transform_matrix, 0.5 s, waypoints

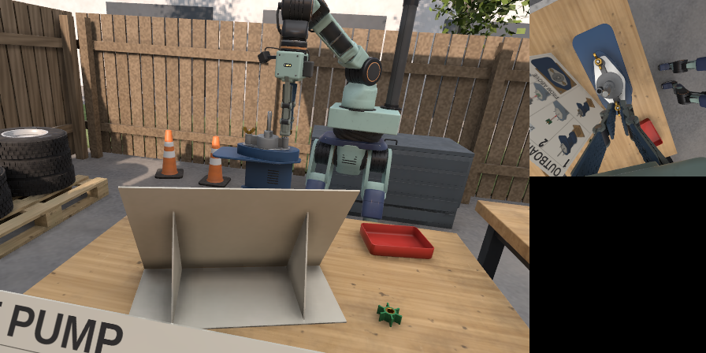R 633 -150 318, -1 0 -100, -100 -1 1, 12. Base. Camera 1473 43 479, -91 -26 -33, -30 95 7
matrix: 0.011 -1.000 -0.005 0.633 -1.000 -0.011 -0.001 -0.150 0.001 0.005 -1.000 0.318; gripper: 0.012
base: 0.000 0.000 0.000

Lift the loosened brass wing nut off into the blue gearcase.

matrix: 0.727 -0.687 -0.001 0.632 -0.687 -0.727 0.000 -0.150 -0.001 0.000 -1.000 0.322; gripper: 0.000
